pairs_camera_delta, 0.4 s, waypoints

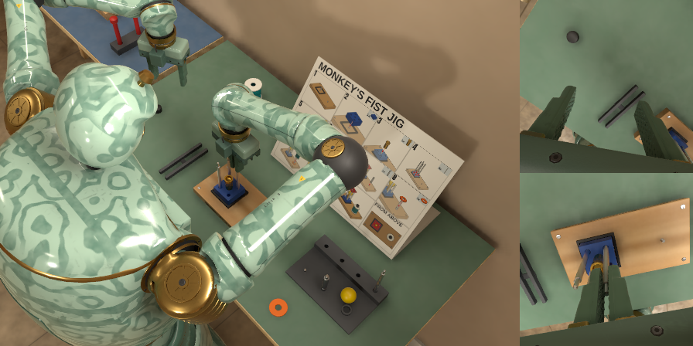R -53 -20 1239, 0 57 82, 67 61 -42, 7. L -226 -240 1324, -1 56 83, 95 27 -17, 66. Base. Camera 1158, 1 -56 -83

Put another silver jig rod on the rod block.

R: position x=+0 y=+11 z=+17 rotation rx=-0.4 ry=-0.4 rz=+0.0 grip=-7 | L: position x=+0 y=-1 z=+0 rotation rx=-0.1 ry=+0.1 rz=+0.2 | base forward=+0 left=+0 turn_left=+0.0
